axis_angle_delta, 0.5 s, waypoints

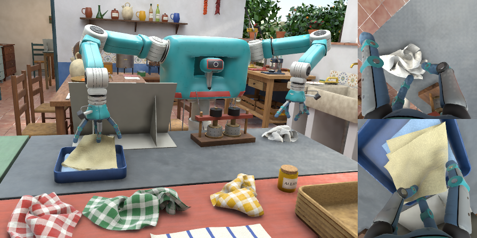R 436 -572 90, -1 0 -100, -100 -9 1, 0, tips 0 -7 125, 76 0 122, 0 5 128, -75 0 122. L 386 289 117, -3 0 -100, 99 11 -3, 27, tips 0 20 123, 95 0 110, 0 -20 123, -96 0 109. Base. Camera 1489 -644 452, -91 32 -26, 32 95 4

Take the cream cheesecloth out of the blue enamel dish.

right position: 2.5 3.0 9.0; rotation: 0.01 -0.02 -1.00 2.0; thumb: 0.0 3.3 -2.8; index: 0.0 0.0 0.0; middle: 0.0 -5.0 -4.9; ring: 0.0 0.0 0.0
left position: 0.0 0.0 0.0; gripper: 2.7; thumb: 0.0 0.1 0.0; index: 0.2 0.0 -0.2; middle: 0.0 0.0 0.0; ring: 0.0 0.0 0.0
